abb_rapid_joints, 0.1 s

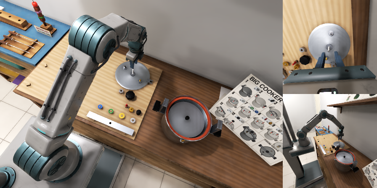R joints 11 46 5 84 -5 51 -86, 645 -75 900, -1 0 -100, 99 -13 -1, 30. Torso joints 532. Base. Camera 100 -247 1626, 46 7 -88, 36 -93 11
MoveAbsJ [10.6,45.9,5.3,84.3,-5.3,50.5,-86.0], vmax, fine, tool0;
g_MoveTo 29.9;
Set_torso [532.1];
Set_base [0.0,0.0,0.0];

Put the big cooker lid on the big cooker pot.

MoveAbsJ [10.6,46.4,5.2,84.6,-5.3,49.5,-85.9], vmax, fine, tool0;
